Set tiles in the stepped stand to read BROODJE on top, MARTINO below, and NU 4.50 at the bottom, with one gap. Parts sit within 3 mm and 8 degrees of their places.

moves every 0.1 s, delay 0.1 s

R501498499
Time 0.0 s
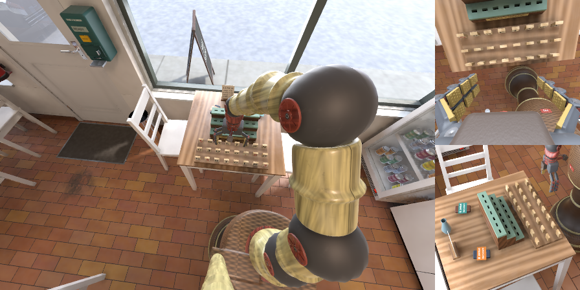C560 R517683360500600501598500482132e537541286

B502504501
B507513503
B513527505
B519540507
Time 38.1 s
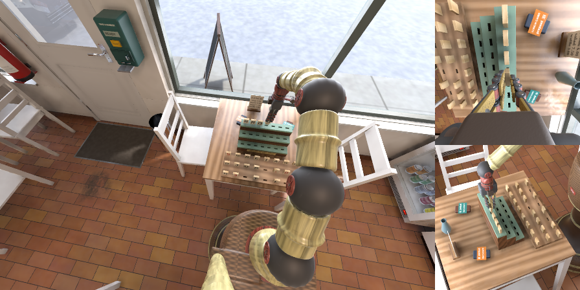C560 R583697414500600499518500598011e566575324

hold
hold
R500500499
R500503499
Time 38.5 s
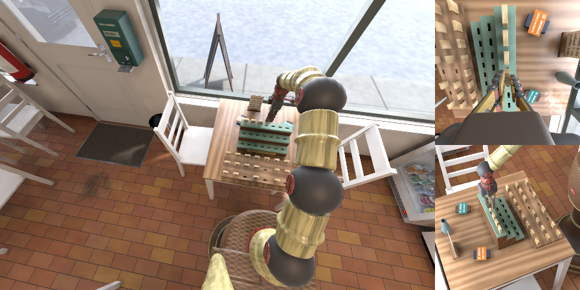C560 R583697414500600500518500598011e566575325

R501505499
R501505499
R501504498
R500504498
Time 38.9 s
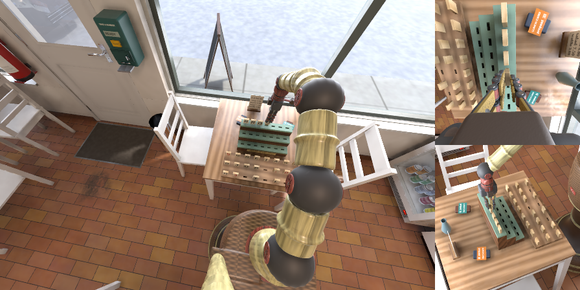C560 R583699415500600499518500598011e566576325

R500504498
R500505499
R501505499
R501505499
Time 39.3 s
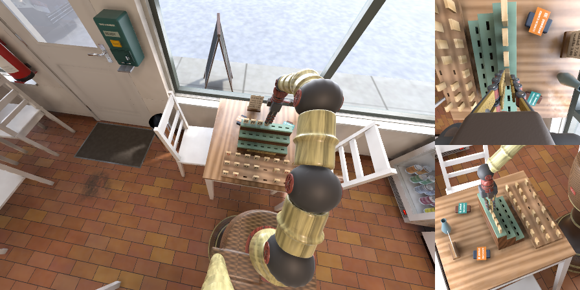C560 R583702414500600500518500598011e566577326

R501503499
hold
hold
R501498498501500500510
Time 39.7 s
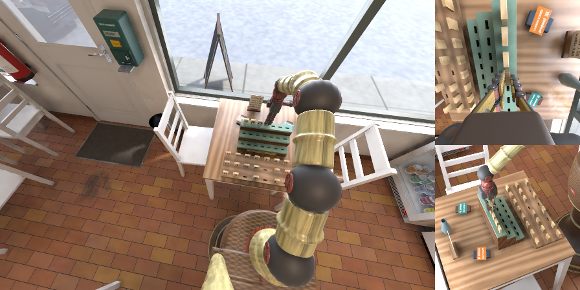C560 R583704415500600500518500598011e566578327

R501498498501500500508
hold
hold
hold
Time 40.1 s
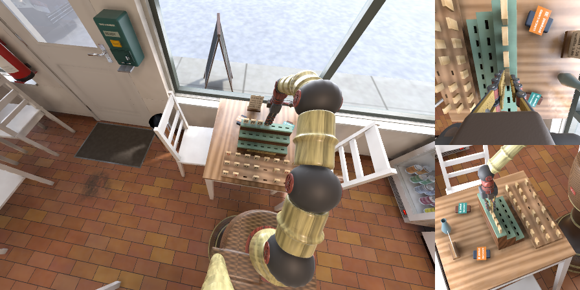C560 R583704414500600500518500598015e566578326

hold
R500498499
R500494499
R500489499
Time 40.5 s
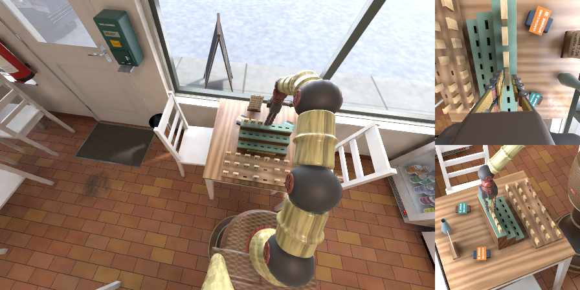C560 R583704414500600500518500598019e566578326

R501482499
R500478498
R495472494
R488470489500500501507
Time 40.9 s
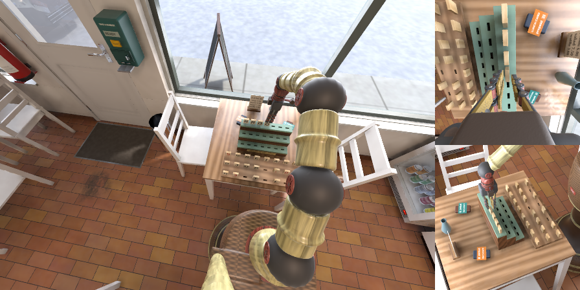C560 R583697414500600500518500598019e566575325

R476477479
R465490469499500500500
R459503463
R458511464
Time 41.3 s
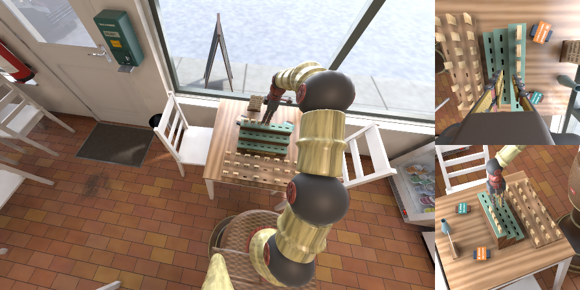C560 R571690405500600500518500598025e561565318

R460517465
R461519466
R462520465
R461521465
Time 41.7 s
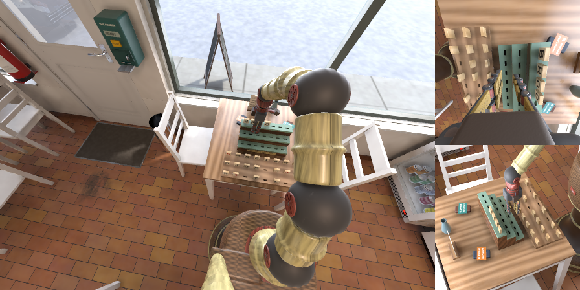C560 R555698392500600500518500598026e553560312

R462523466
R463525467
R464526468
R464527468
